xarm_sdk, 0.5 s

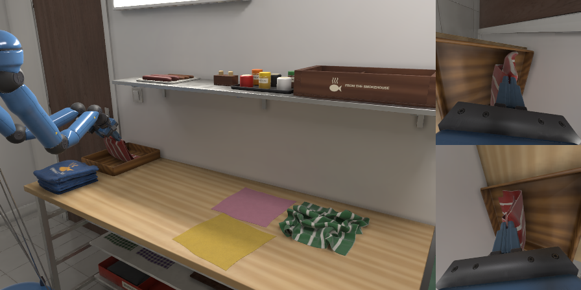R 697 -57 173, 61 2 -79, -79 4 -61, 3. L 704 83 170, 61 0 -79, 79 -7 61, 3. Base. Camera -593 -1555 724, 80 52 -30, 54 -84 -2
right.set_servo_cartesian([696.6, -56.8, 173.3, -142.2, 2.0, -91.1])
right.set_gripper_position(25)
left.set_servo_cartesian([703.8, 83.4, 170.5, 142.5, -2.4, 86.6])
left.set_gripper_position(30)
base.move(0.0, 0.0, 0.0)

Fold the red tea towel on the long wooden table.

right.set_servo_cartesian([710.6, -58.0, 265.1, -133.9, 2.2, -89.6])
right.set_gripper_position(20)
left.set_servo_cartesian([718.4, 83.0, 263.5, 134.0, -2.9, 85.7])
left.set_gripper_position(0)
base.move(0.0, -0.2, 0.0)
